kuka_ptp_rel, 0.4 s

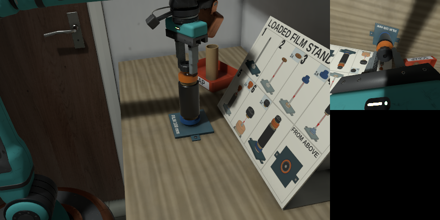R joints 6 -7 98 0 89 -29, 578 -56 1044, 0 0 -100, -38 92 0, 38. Camera 383 -800 1391, 14 84 -53, 97 -21 -8

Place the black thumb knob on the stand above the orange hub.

PTP_REL {A1 0.01, A2 0.05, A3 0.05, A4 0.04, A5 -0.10, A6 10.49}
GRIP(22.8)
